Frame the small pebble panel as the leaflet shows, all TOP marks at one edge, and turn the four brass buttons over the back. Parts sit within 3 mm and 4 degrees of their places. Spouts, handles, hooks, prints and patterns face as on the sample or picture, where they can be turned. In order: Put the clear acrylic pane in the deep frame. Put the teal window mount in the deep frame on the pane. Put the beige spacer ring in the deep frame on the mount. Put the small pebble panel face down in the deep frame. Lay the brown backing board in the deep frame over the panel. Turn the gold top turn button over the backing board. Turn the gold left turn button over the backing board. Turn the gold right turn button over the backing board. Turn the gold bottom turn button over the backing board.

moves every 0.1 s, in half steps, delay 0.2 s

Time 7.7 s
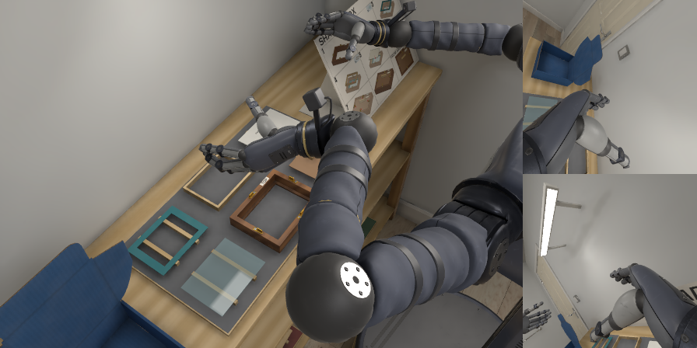C550 R534669497440499420428456555096t515488623i521606624m504606625r487607622l472604602e658686511 L479647403435511575568463564096t515512623i521394624m504394625r487393622l472396602e512622309

hold
B500500506
B500500521
R498500498 L500500498 B500500537
B500500544
B500500536
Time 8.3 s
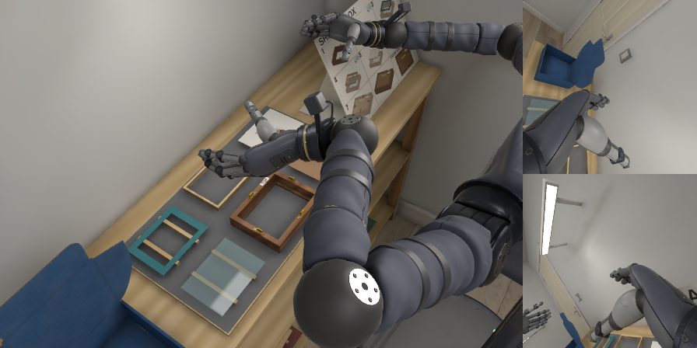C550 R528669492444499417425456550096t515488623i521606624m504606625r487607622l472604602e650686512 L478647395431511572564464568096t515512623i521394624m504394625r487393622l472396602e516622303

B500500518
R503500505
L503498507
hold
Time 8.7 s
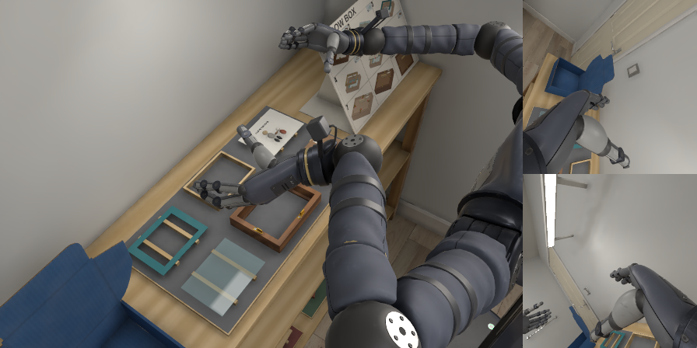C550 R520669484450499413422456545096t515488623i521606624m504606625r487607622l472604602e641686514 L477647384426511567559463572096t515512623i521394624m504394625r487393622l472396602e522623295

hold
hold
hold
hold
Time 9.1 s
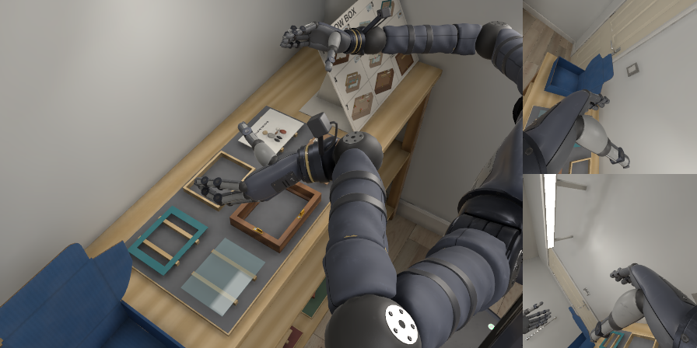C550 R520669485450499413422456545096t515488623i521606624m504606625r487607622l472604602e641686514 L477647385427511567560463572096t515512623i521394624m504394625r487393622l472396602e521622296

hold
Rt500497499i500504498m500501499
Rt499490495i500512494m500508496r500504498l500502499
Rt499483490i500521487m500516490r500508495l499507495
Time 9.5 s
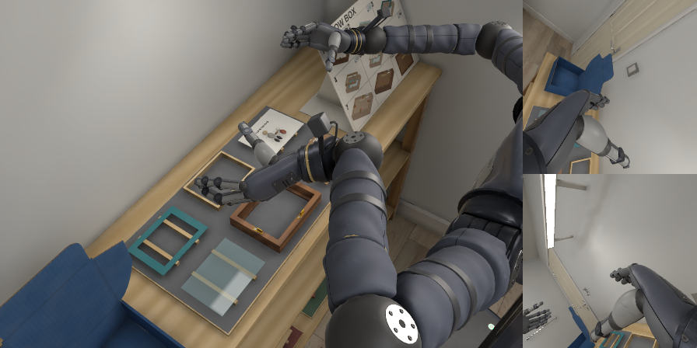C550 R520669485450499413422456545096t515488623i521606624m504606625r487607622l472604602e641686514 L477647385427511567560464572096t515512623i521394624m504394625r487393622l472396602e521622296

Rt501480486i500522484m500517488r500517489l499513490
Rt502485488m500516487r500519486l499515487
Rt500492492l498515486
Rt498497496i500503496m500506495
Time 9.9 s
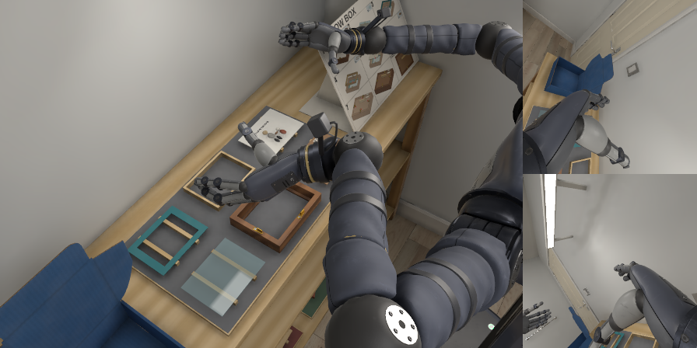C550 R520669485450499413422456545096t515467610i521627611m504624613r487622612l471616594e641686514 L477647385427511567560464572096t515512623i521394624m504394625r487393622l472396602e521622296

Rt499499498r500504497
Rl499503496
Lt500503499i500496498m500499499
Lt499510495i500489494m500492496r500496498l500498499
Lt499517490i500483490m500488493r500492495l499493495
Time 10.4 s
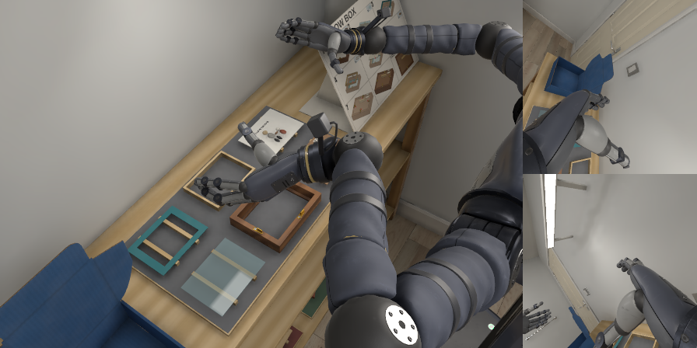C550 R520669485450499413422456545096t515464606i521630607m504630608r487631605l470623586e641686514 L477647385427511567560464572096t515512623i521394624m504394625r487393622l472396602e521622296

Lt501520486i500478484m500481486r500483489l499487490
Lt502515488m500486489r500481486l499485487
Lt500508492i500491491l498485486
Lt498503496i500496495m500494495r500492493
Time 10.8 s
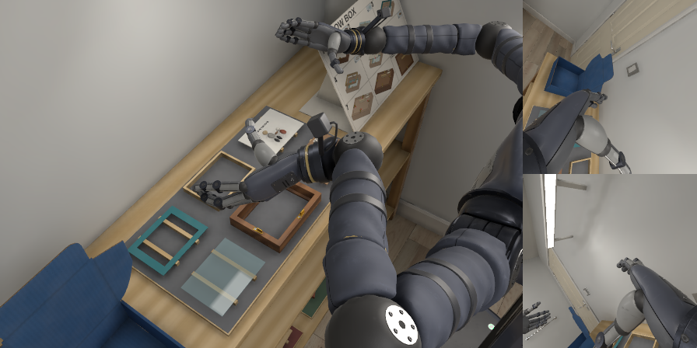C550 R520669485450499413422456545096t515464606i521630607m504630608r487631605l469624585e641686514 L477647385427511567560464572096t515531612i521376615m504378615r487381614l471387596e521622296

hold
Lt500501500l499497496
L500502500t501501500
L502508502503502496500
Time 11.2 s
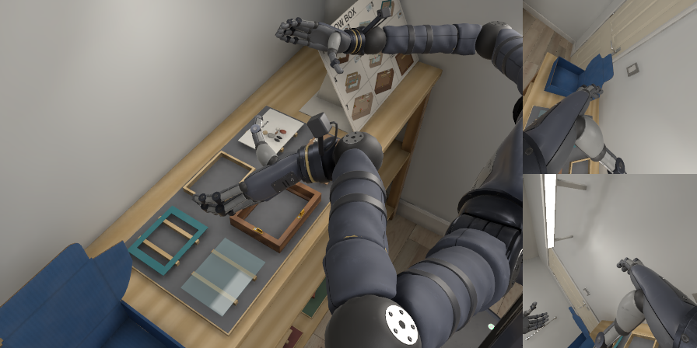C550 R520669485450499413422456545096t515464606i521630607m504630608r487631605l469624585e641686514 L477647385427511567560463572096t514536606i521370607m504370608r487370605l470377586e521622296

L501516504505504491500
L503524507508506485500
L504532511511506480500
L510540516514508474500e498514490
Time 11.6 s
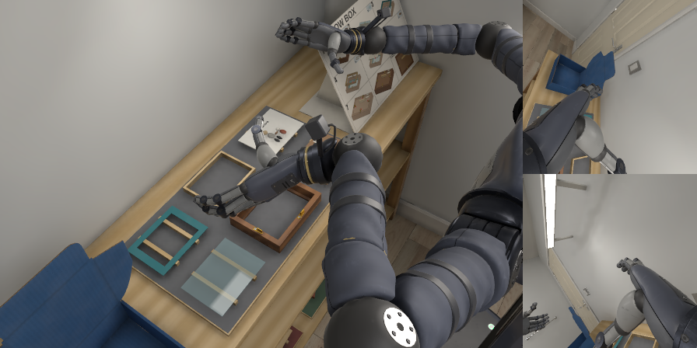C550 R520669485450499413422456545096t515464606i521630607m504630608r487631605l469624584e641686514 L478650386428513569559459569096t515537607i521370607m504370608r487370605l470376585e521625295

Rl500501499 L513546518519512471500e500522486
L519552521524512465500e497530481
L525554524527512460500e495534481
L532554527531514454500e499540480
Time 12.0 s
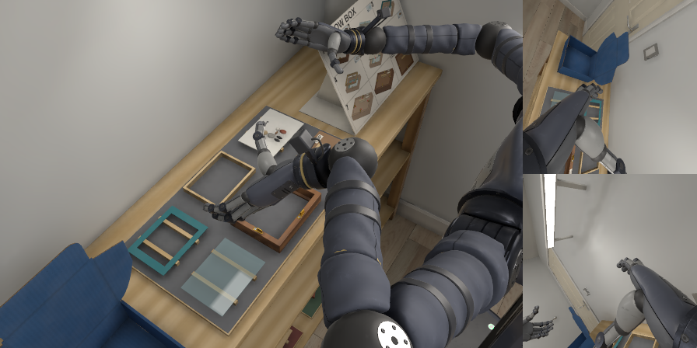C550 R520669485450499413422456545096t515464606i521630607m504630608r487631605l469625584e641686514 L480659390437518575553439559096t515537607i521370607m504370608r487370605l469376585e520629292

L539550532536514451500
L549542536541514446500
L555534539545512442500l500499499
L556522541552510437500e503552478
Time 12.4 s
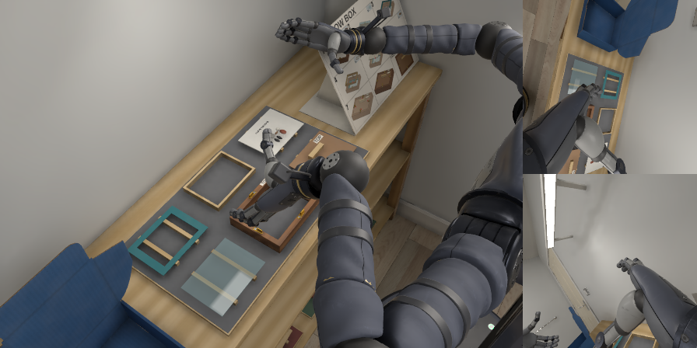C550 R520669485450499413422457545096t515464606i521630607m504630608r487631605l469625583e641686514 L487669396449518584535415539096t515537607i521370607m504370608r487370605l469376584e520636289

L558506542557508434500
L555488539561506431500
L549472534564504427500
L536454528569500424500
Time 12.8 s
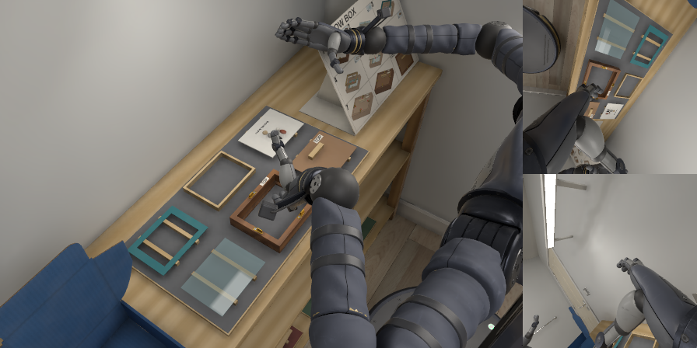C550 R520669485450499413422456545096t515464606i521630607m504630608r487631605l469625583e641686514 L501673406461502592486401496096t515537607i521370607m504370608r487370605l469375583e520651283

L520440517573496422500
L501430504575492421500
L480428487578488417500
L458430469580482415500
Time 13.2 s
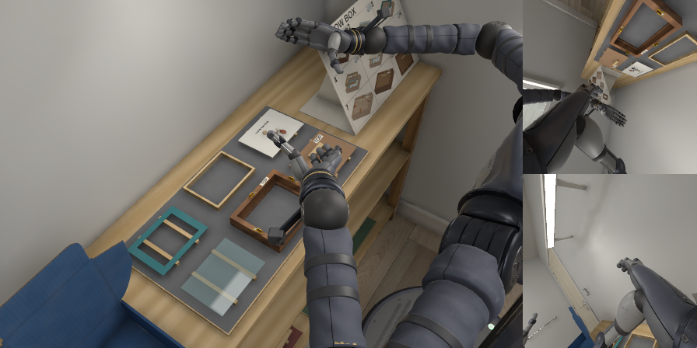C550 R520669485450499413422456545096t515464606i521630607m504630608r487631605l469625583e641686514 L507661411453479586438440451096t515537607i521370607m504370608r487370605l469375583e523666280

L437442452580478415500
L419460435580476415500
L405484420578472413500
L397516407576468413500
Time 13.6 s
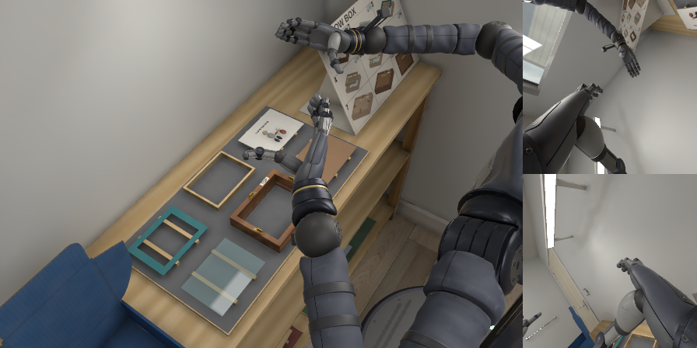C550 R520669485450499413422456545096t515464606i521630607m504630608r487631605l469625583e641686514 L497649404429473565431511429096t515537607i521370607m504370608r487370605l469375583e528678278

L397548397574462414500e541574507
L405582394570460414500e543568509
L421612395566458413500e545566511
L441638400560456414500e544564515
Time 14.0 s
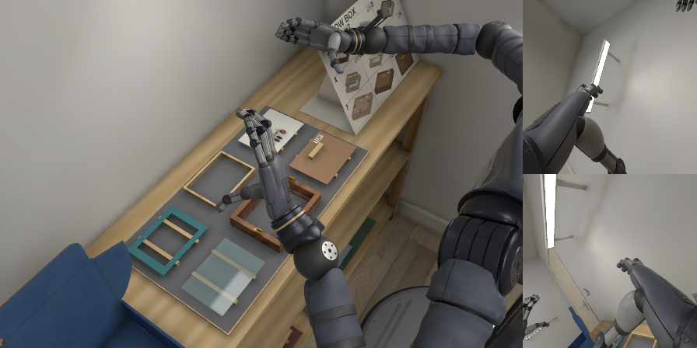C550 R520669485450499413422456545096t515464606i521630607m504630608r487631605l469625583e641686514 L472654380405505532488587451096t515537607i521370607m504370608r487370605l469375583e538698279

L461658411552454415500e539560522
L480674434538456413500e527560533
L496672473517468416500e505560547
L503640517497488429500e481552558
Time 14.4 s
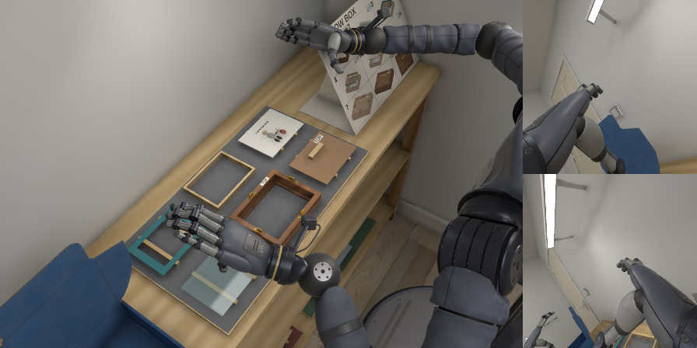C550 R520669485450499413422456545096t515464606i521630607m504630608r487631605l469625583e641686514 L461688359417554515555584498096t515537607i521370607m504370608r487370605l469375583e547712283

L503598547486506447500e462538559
L505570559482518457500e457526556
L510556562482524463500e457520554
L516544565483528467500e459516552
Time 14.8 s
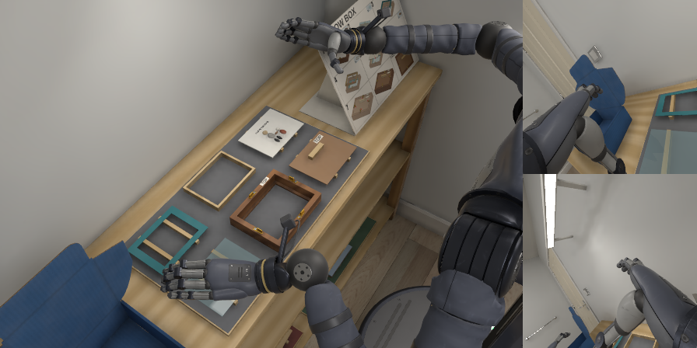C550 R520669485450499413422457545096t515464606i521630607m504630608r487631605l469625583e641686514 L463717364452587508587548500096t515537606i521370607m504370608r487370605l469375583e541721296

L518534564484530471500e462512551
L521526560484530475500e464506547
L522518556485530477500e467502543
L522512552489530480500e471502540
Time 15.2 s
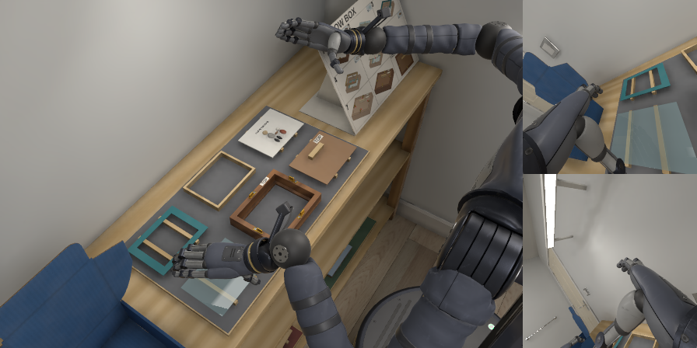C550 R520669485450499413422457545096t515464606i521630607m504630608r487631605l469625583e641686514 L467726377476597503594525476096t515537606i521370607m504370608r487370605l469375583e533724307

L521508546490528484500e474500536
L518506539490524488500e477498531
L517502533491522491500e480496527
L514500526493518491500e484496522
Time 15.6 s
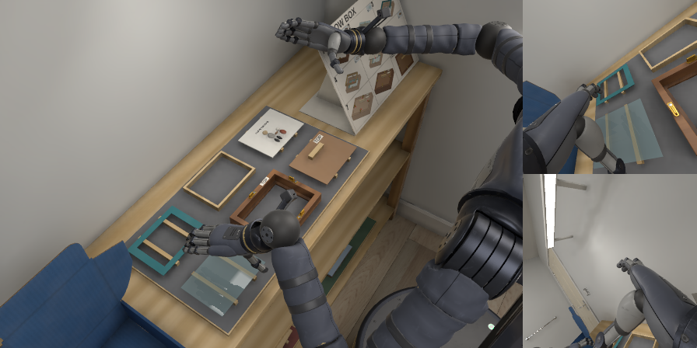C550 R520669485450499413422457545096t515464606i521630607m504630608r487631605l469625583e641686514 L472729387488599498589510456096t515537606i521370607m504370608r487370605l469375583e528724314

L511500518495514493500e487498516
L508498513497510495500
L505500507498506498500
hold
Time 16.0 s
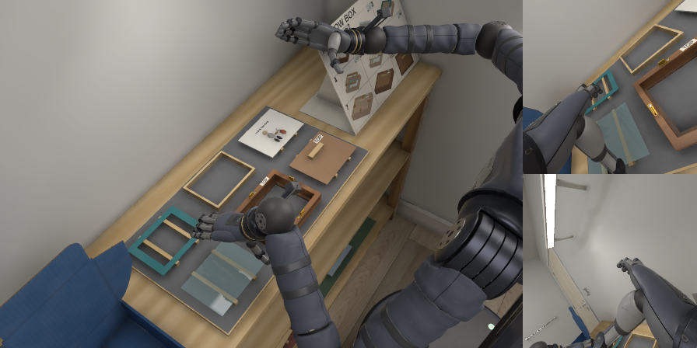C550 R520669485450499413422456545096t515464606i521630607m504630608r487631605l469625583e641687514 L476729393494600493582501443096t515537606i521370607m504370608r487370605l469375583e524723319

L502500500
L500498500500500500500
hold
L500502500t500497502i500502502m500502502r500502502l501502503
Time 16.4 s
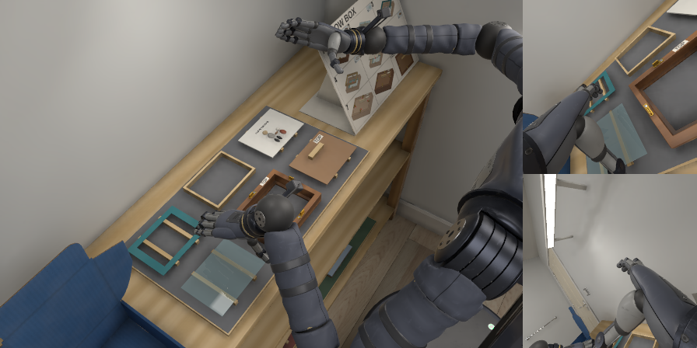C550 R520669485450499413422456545096t515464606i521630607m504630608r487631605l469625583e641686514 L476729394495600493581500442096t515537606i521370607m504370608r487370605l469375583e523723319

R507504493501502496500 L500508500t500490508i500510509m500510509r500510508l501504505
R515510482504504490500 L500518500t500493506i500502501m500501500r500505505
R525520470506506485500 L502526500t500501499i500502501m500501501r500501501l500501502
R535528459509506479500 L502532500t500500501i500505503m500504503r500503503l501505505
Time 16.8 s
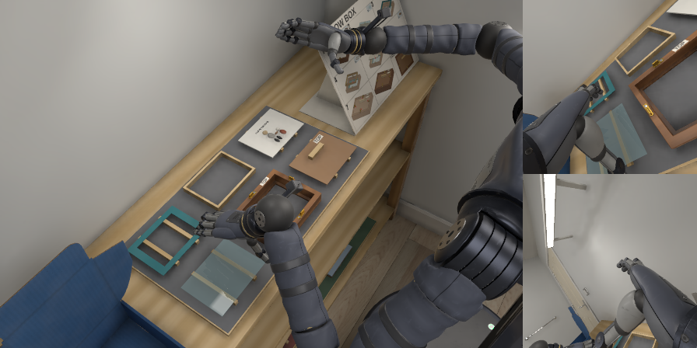C550 R521670484449500414422458546096t515464606i521630607m504630608r487631605l469625583e644686514 L476730394495600493581500442096t515531611i521375612m504375613r487375609l470378587e524724319

R542538450512508474500 L500530500t500499501i500503503m500504504
R545546446513510470500 L500524498t500496503i500503503m500505504l501503503
R543558446513510468500 L500514498t500497502i500502502m500503502r500502501
R541566448513510468500 Lt500497502
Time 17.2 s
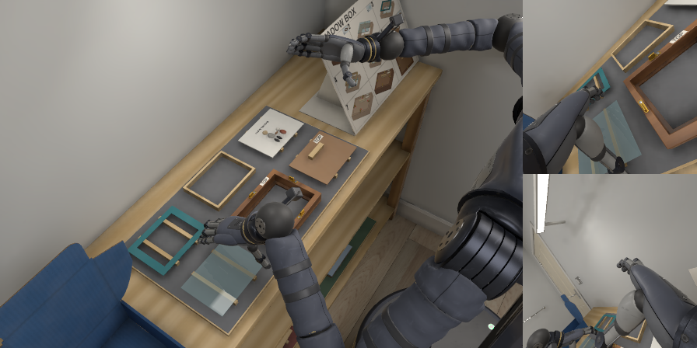C550 R529677475446515417418468548096t515464606i521630607m504630608r487631605l469625583e654678515 L476737394495600493581500441096t515530613i521378614m504378615r487378613l472384594e527725317

R538574453513510468500 Li500502501m500501500
R535582457513510468500 Lt500490504i500507503m500504501
R530586462513510470500 Lt500500499i500501501m500499500
R526586466513508472500 Lt500495502i500503502m500501501
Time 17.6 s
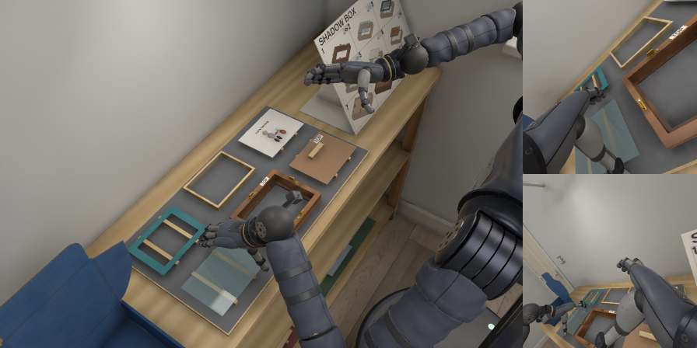C550 R537693464445536424417484553096t515464606i521630607m504630608r487631605l469625583e658670515 L476738394495600493581500441096t515526615i521381615m504380616r487380613l472384593e528725317

R519578471510506475500 Lt500504498i500497499m500498500
R516566476509506479500e475502504 Lt500503499
R511550481506504485500e477504503
R508532489504502490500
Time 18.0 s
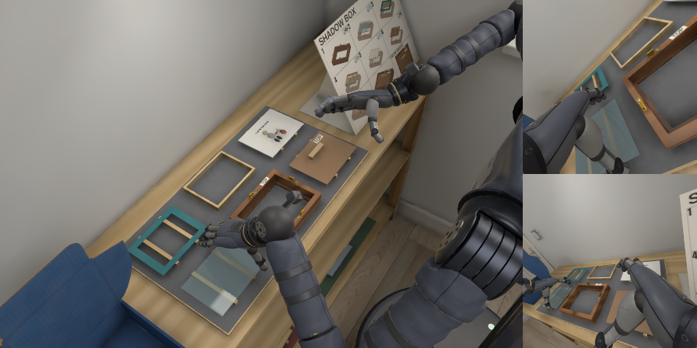C550 R543711458450552431418496557096t515464606i521630607m504630608r487631605l469625583e654671516 L476738394495600493581500442096t515523616i521383617m504381617r487380613l472384593e528725317

R505518495
hold
hold
hold
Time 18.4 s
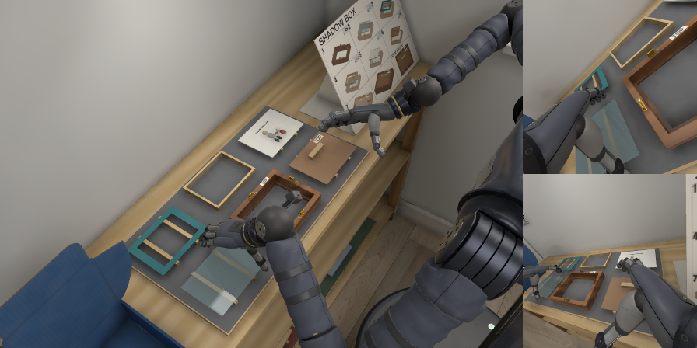C550 R544718456452557433419500559096t515464606i521630607m504630608r487631605l469625583e653672516 L476738394495600493581500441096t515526615i521381616m504380617r487380613l472384593e528725317

hold
L500512500
L500522500
L496522501500496500500
L490516502500492500500
